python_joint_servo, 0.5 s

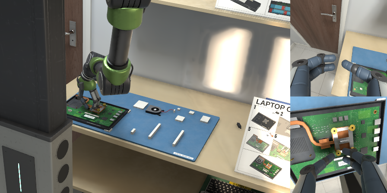R joints -40 13 70 24 -63 127, 435 111 897, 0 -16 -99, -7 -98 16, 18, tips 0 -18 145, 12 17 147, -12 17 146. L joints 42 -13 129 57 -96 58, 461 371 1151, 71 15 -68, 18 -98 -2, 12, tips 0 15 129, 12 -14 130, -12 -14 131. Torso joints 819. Base. Camera -997 -737 1854, 82 33 -47, 41 -91 7
right.servo_j([-0.704, 0.231, 1.229, 0.418, -1.096, 2.215])
right.gripper.move(0.018)
right.move_thumb(0.000, -0.018, 0.145)
right.move_index(0.012, 0.017, 0.147)
right.move_middle(-0.012, 0.017, 0.146)
left.servo_j([0.732, -0.219, 2.255, 0.988, -1.681, 1.008])
left.gripper.move(0.012)
left.move_thumb(0.000, 0.015, 0.129)
left.move_index(0.012, -0.014, 0.130)
left.move_middle(-0.012, -0.014, 0.131)
torso.move(0.819)
base.move(0.000, 0.000, 0.000)

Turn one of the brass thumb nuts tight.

right.servo_j([-0.688, 0.256, 1.188, 0.506, -1.225, 1.903])
right.gripper.move(0.017)
right.move_middle(-0.012, 0.016, 0.146)
left.move_middle(-0.012, -0.014, 0.130)
